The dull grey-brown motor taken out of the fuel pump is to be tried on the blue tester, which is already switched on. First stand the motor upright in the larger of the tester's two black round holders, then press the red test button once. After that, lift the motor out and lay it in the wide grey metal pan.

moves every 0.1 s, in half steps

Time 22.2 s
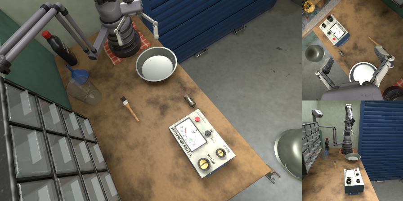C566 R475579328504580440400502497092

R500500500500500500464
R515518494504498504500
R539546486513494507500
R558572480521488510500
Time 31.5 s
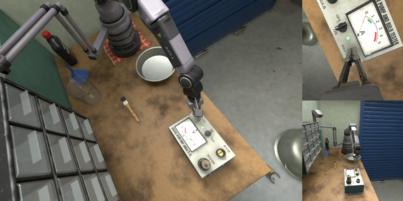C566 R518647288515590458406500467000

hold
R500506500
hold
hold
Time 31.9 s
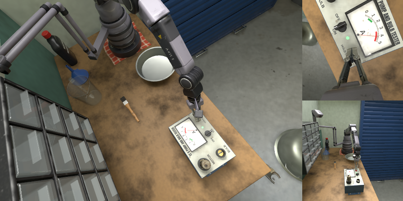C566 R518648288515590459406500467000

hold
R500490500
R500474496496498498540
R497456476487494491540
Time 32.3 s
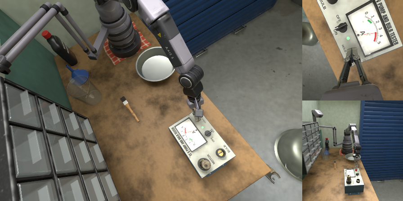C566 R518646288515589458406500467000

R493448453478490484540
R488456431472488479540
R487474423468488479540
R489488419466488480537
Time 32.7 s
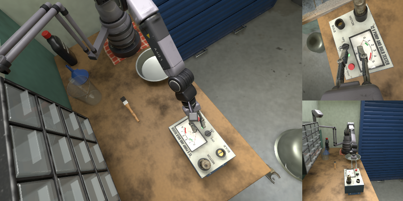C566 R516637275530577444409505459028

R493496418466488482500
R497502422464488484500
R500506426464488484500
R502512429464490484500
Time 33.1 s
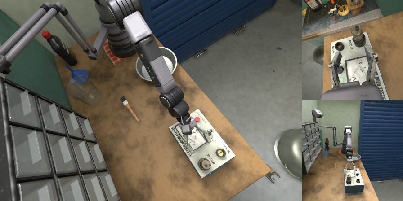C566 R515637259543556430414504450056

R507516437464490484500
R512520446468494487500
R514520460477496490461
R512514477
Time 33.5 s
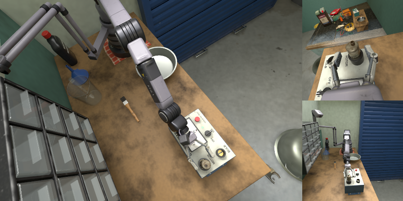C566 R517640249551538423416500445056

R505506489496500498500
R502502496
hold
hold
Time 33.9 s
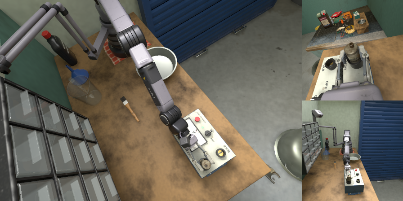C566 R518642246552534421417500445029

hold
R500484500
R500466500
R500448500
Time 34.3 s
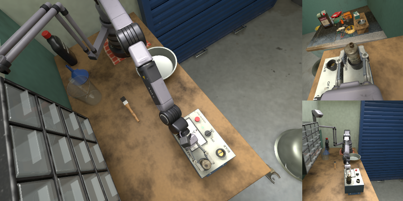C566 R518638246552534421417500445029

R499446506502500500500
R490456533514498500500
R477472565528496501500
R469486584536496500500
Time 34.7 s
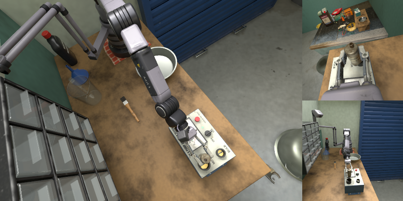C566 R516630253553542426417505444029

R468496590540496500500
R468504592540498498500
R466506594540500498500
R466508596540500500500
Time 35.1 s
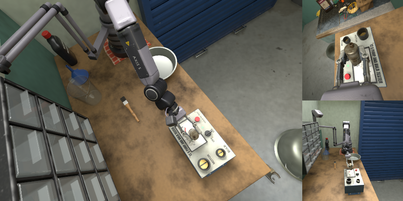C566 R509630272555559441418522447029

R466508594540500500500
R466510596540502500500
R466512596538504502500
R466514596539504504500
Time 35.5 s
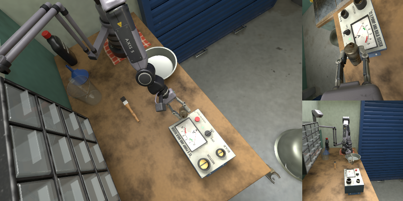C566 R503631292554573459418536456029

R464514596539504506500
R466514594539506508500
R466514596539506510500
R466516594538506512500
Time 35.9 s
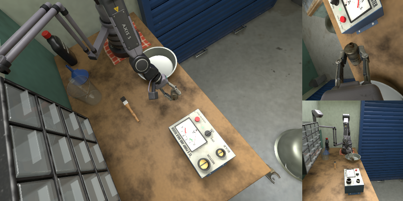C566 R496634312549585479414542470029

R466518594538506514500
R466520594536506516500
R466520594534506518500
R468520592533504523500
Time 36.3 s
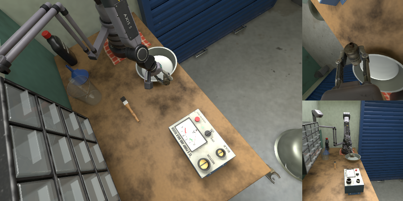C566 R489638332539592499409538484029

R468520592531504525500
R467522588529502527500
R467526586527500529500
R469530584524498532500
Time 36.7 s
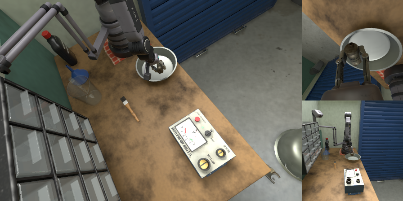C566 R482643350521596519403523492029

R470532578522498532500
R475540567519496530500
R480544555515494527500
R487530532510496517500
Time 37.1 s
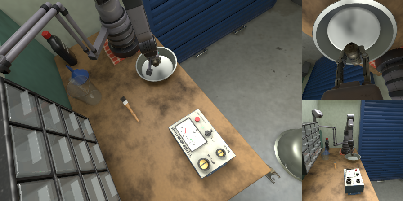C566 R477651365500595532400503491029

hold
hold
hold
R502538504
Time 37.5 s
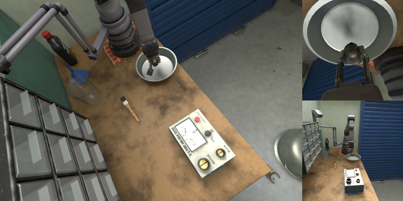C566 R476653366497594534400500491029

R505574506
R502578504
R500558500498500500527
R500534500
